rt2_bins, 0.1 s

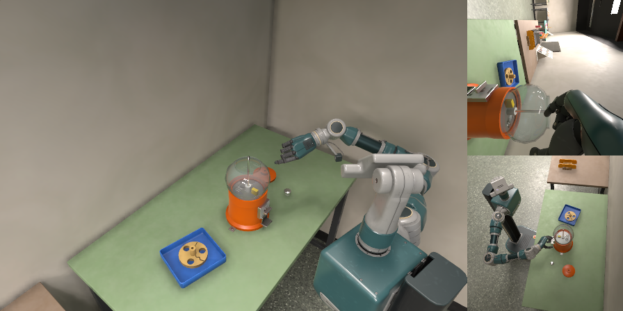R 538 -170 1122, 66 41 -63, -34 91 23, 36, tips 15 12 124, 15 82 125, 6 43 74, -10 41 66, -21 39 59. Base. Camera -162 555 1910, 64 -46 -61, -59 -81 -1

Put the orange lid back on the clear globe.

0 137 118 116 123 125 122 158 128 128 128 128 128 128 128 128 128 128 128 128 128 128 128 128 128 128
